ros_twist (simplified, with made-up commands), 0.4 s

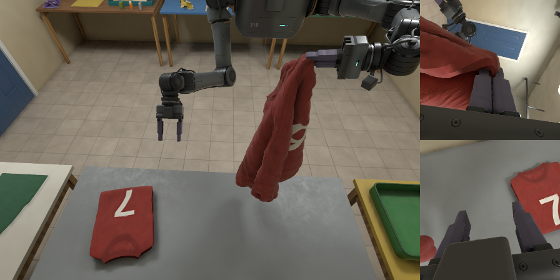R 633 -400 1267, 70 0 -71, 0 -100 0, 60. L 618 23 1599, -22 -96 -19, -5 -18 98, 6. Base. Camera 1201 -210 1937, -64 -4 -76, -6 100 0

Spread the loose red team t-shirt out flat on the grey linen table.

right_twist: {linear: {x: 0.000, y: 0.000, z: 0.000}, angular: {x: 0.00, y: 0.00, z: 0.00}}
right_gripper: {position: 0.060}
left_twist: {linear: {x: -0.039, y: -0.055, z: 0.001}, angular: {x: 0.01, y: 0.00, z: -0.33}}
left_gripper: {position: 0.000}
cmd_vel: {linear: {x: 0.000, y: 0.000}, angular: {z: 0.000}}
